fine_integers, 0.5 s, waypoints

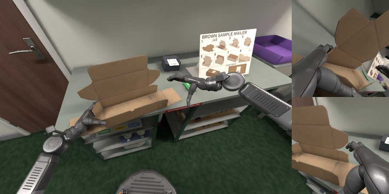R 476 -121 966, -24 67 -71, 85 49 18, 96, tips 15 -36 106, 21 129 107, 4 131 108, -13 131 104, -30 124 85. L 385 222 894, 29 -96 -3, -96 -28 -2, 96, tips 33 14 122, 21 -131 106, 5 -131 108, -12 -131 105, -31 -125 83. Base. Head 3 45. Camera 100 3 1357, 66 4 -75, 6 -100 0
47609,-12082,96634,-11582,-21854,-6911,9600,1520,-3648,10622,2104,12936,10683,370,13063,10839,-1266,13062,10443,-3030,12398,8473,38492,22250,89444,14382,-10989,14164,9600,3308,1422,12152,2148,-13092,10588,490,-13072,10835,-1237,-13064,10484,-3107,-12527,8311,0,0,0,554,7901

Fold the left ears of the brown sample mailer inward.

49663,-12529,94139,-12837,-17770,-7562,9600,1523,-3670,10604,2098,12938,10679,373,13062,10845,-1263,13077,10433,-3034,12506,8323,38365,22211,88788,14223,-10526,14203,9600,3237,1078,12283,2196,-12826,10798,513,-12969,10897,-1241,-13013,10524,-3146,-12521,8316,-5,-10,-4,556,7901
